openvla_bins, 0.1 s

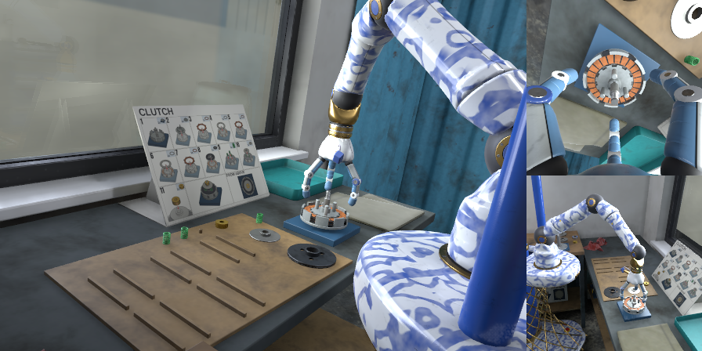R 168 44 1119, -13 95 28, -79 -27 55, 112, tips 0 -65 147, 55 32 147, -55 32 147. Base. Camera 426, 13 -96 -27

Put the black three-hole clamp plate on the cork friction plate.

128 124 120 128 130 129 171 128 130 128 126 127 128 129 128 128 128 128 128
